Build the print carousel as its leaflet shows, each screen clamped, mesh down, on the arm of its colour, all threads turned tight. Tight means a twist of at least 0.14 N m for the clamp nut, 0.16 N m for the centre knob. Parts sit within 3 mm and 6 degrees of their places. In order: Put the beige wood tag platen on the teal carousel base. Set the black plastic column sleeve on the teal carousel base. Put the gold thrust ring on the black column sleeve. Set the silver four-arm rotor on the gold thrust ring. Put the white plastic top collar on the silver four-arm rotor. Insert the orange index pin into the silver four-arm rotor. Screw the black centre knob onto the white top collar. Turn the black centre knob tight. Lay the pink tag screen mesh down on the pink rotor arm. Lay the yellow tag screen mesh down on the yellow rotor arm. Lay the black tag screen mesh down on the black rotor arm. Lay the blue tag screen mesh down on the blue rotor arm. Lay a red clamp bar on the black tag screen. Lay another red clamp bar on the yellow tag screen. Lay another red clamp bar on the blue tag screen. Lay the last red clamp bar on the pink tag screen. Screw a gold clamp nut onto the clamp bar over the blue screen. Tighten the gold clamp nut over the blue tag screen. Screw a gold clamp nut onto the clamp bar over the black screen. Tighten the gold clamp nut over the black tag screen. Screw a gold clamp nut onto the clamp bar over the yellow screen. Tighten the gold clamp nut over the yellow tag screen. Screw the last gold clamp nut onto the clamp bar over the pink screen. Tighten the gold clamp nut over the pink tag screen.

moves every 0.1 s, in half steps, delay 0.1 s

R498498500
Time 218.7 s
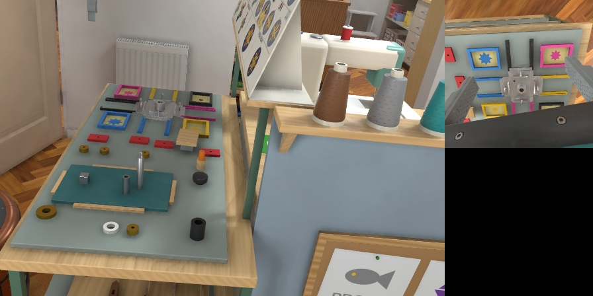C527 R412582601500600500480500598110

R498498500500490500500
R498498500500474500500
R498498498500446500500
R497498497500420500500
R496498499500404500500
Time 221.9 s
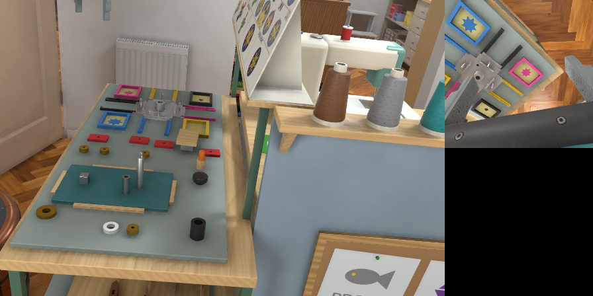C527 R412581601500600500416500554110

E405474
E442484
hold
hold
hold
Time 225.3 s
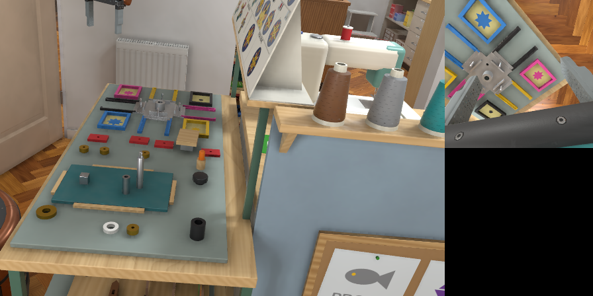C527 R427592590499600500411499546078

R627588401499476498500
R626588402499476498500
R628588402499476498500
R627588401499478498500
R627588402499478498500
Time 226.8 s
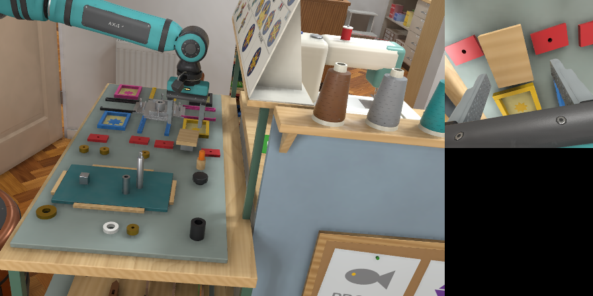C527 R494639539499600500400499506076

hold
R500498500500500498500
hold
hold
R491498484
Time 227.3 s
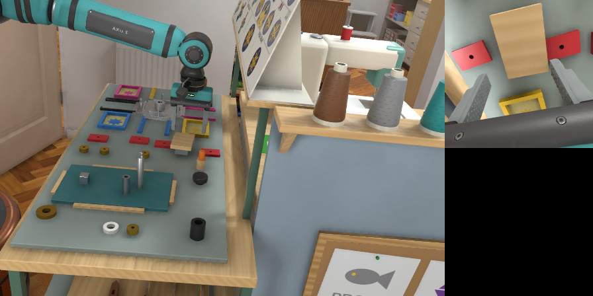C527 R495640538500600500400500505076

R482502469500502500500
R480514461
R480528465
R487538477500502500500
R491540487
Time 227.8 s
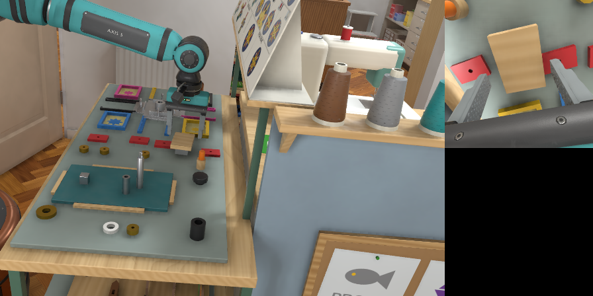C527 R492644533500600500400500506076

R496530494
hold
hold
hold
R498498502500500500460
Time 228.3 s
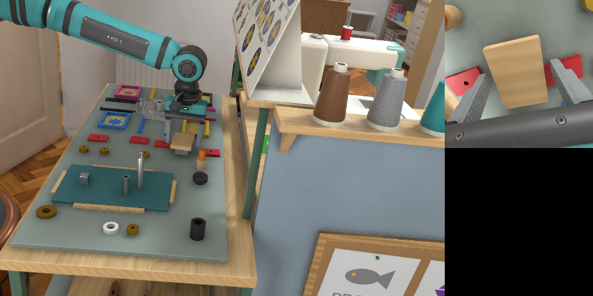C527 R492648532500600500400500507076

R498498502500500500460
R498496502500500500460
R498496502500500500490
R498496502500500498490
R498496502500500498490
hold
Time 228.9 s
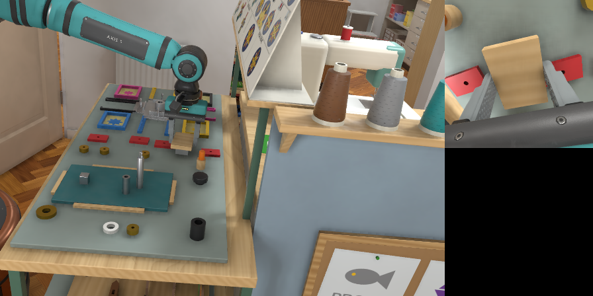C527 R492648532500600500400500507057

R496496500500500500500
hold
hold
hold
R498498502
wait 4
R498496504
hold
hold
R498472502
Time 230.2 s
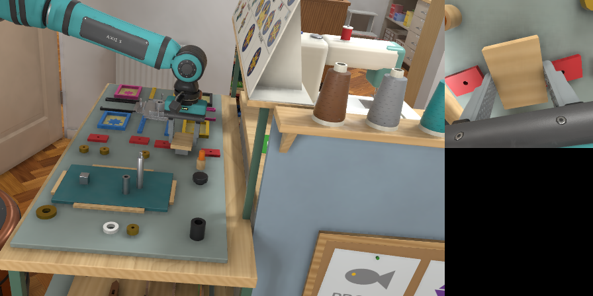C527 R492648532500600500400500507057

R492448495500504500500
R472432474500520500500
R444434448500542500500
R414450417500566500500
R392464394500582500500
